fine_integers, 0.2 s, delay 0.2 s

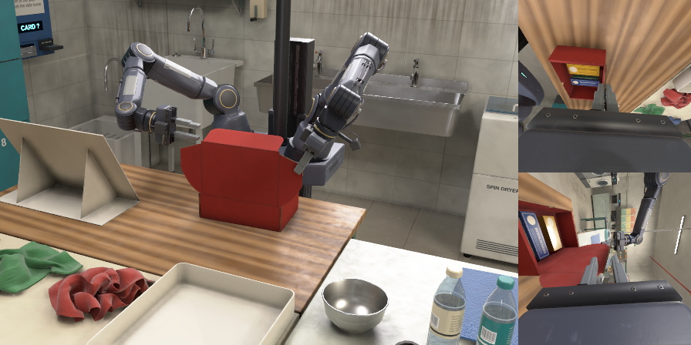R 504 -64 255, -10 99 -11, -2 11 99, 26. L 534 272 204, 2 -48 -88, 100 5 0, 2. Base. Camera 1903 727 751, -86 -36 -36, -39 92 2
50428,-6438,25506,1258,-22937,-20452,2579,53361,27234,20436,18885,19816,-4826,175,0,0,0

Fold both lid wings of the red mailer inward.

51390,-7834,26409,6717,-26146,-18016,2879,53352,27223,20447,18896,19816,-4859,28,-1,-4,-3
